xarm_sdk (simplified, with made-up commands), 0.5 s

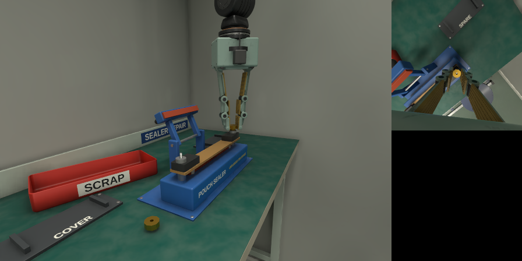R 650 -188 130, 0 0 -100, -77 -63 0, 25. Camera 404 424 257, 52 -82 -23, -85 -53 -3
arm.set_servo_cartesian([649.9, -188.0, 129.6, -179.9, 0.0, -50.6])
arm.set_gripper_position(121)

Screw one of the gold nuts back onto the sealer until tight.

arm.set_servo_cartesian([650.1, -188.0, 129.6, -179.9, 0.0, -67.3])
arm.set_gripper_position(0)
